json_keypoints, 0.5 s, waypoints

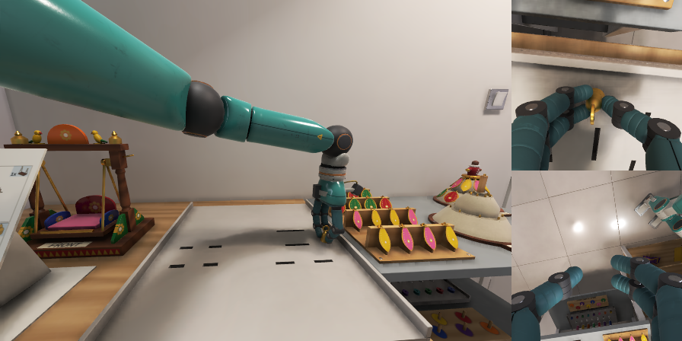R 363 -407 328, 1 1 -100, -65 76 0, 29, tips 0 -24 145, 12 23 146, -12 23 147. L 578 224 39, 0 0 -100, -61 -79 0, 8, tips 0 13 145, 12 -12 147, -12 -13 146. Base. Head 46 11. Camera 173 67 286, 68 70 -20, 72 -70 0
{"right": {"points": [361.3, -408.6, 447.6, 378.7, -426.0, 327.6, 346.7, -388.4, 327.7], "thumb": [0.0, -23.7, 145.3], "index": [11.5, 22.7, 146.3], "middle": [-11.5, 22.9, 146.7]}, "left": {"points": [578.2, 223.5, 159.2, 569.1, 212.3, 39.2, 586.4, 234.7, 39.1], "thumb": [0.0, 12.8, 145.0], "index": [11.5, -12.3, 146.6], "middle": [-11.5, -13.0, 146.4]}, "base": [0.0, 0.0, 0.000], "head": [0.798, 0.200]}

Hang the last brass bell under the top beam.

{"right": {"points": [361.2, -408.0, 447.9, 378.5, -425.2, 327.8, 346.8, -387.9, 327.9], "thumb": [0.0, -23.9, 145.6], "index": [11.5, 23.0, 146.4], "middle": [-11.5, 23.3, 146.8]}, "left": {"points": [570.3, 232.6, 157.0, 563.6, 224.7, 37.0, 575.9, 240.5, 37.0], "thumb": [0.0, 7.5, 143.1], "index": [11.5, -7.2, 144.6], "middle": [-11.5, -9.0, 145.2]}, "base": [-0.4, 0.5, 0.000], "head": [0.796, 0.200]}
